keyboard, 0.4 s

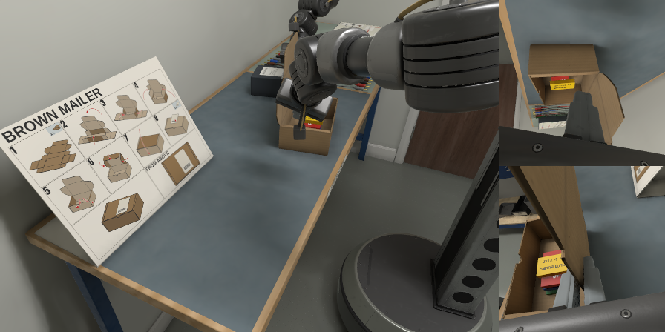R 134 430 1007, -19 57 -80, -97 0 23, 7. L 115 402 744, 1 72 69, -91 -28 31, 0. Base. Camera 566, -1 60 80, 100 1 0

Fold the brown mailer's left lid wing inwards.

R> x7 L> a41 w3 i10 q17 l15
